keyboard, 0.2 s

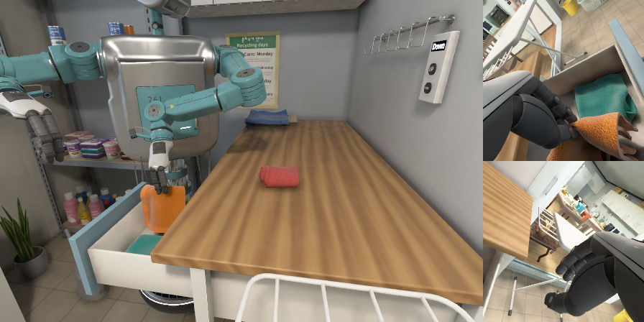R -372 155 449, 22 96 -16, 79 -27 -55, 31, tips 15 24 124, 21 70 125, 4 70 125. L -237 325 635, -1 100 0, -25 0 97, 2, tips 13 -32 125, 22 -48 125, 4 -49 126. Base. Camera 1163, -1 36 93, 100 2 0

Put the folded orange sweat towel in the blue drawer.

R> x1 L> a2 f11 s8 i1 e1 x2
